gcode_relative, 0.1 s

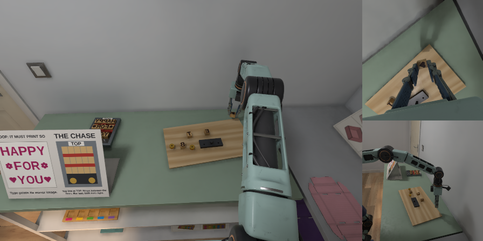R 723 -180 904, 10 -2 -100, -32 -95 -1, 29. Base. Camera 1 132 1567, 71 -2 -71, -3 -100 0

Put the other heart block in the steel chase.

G91 G1 X0.0 Y0.0 Z0.0 A0.0 B0.0 C0.0 S23.1
M100 (base) 0.0 5.6 0.0
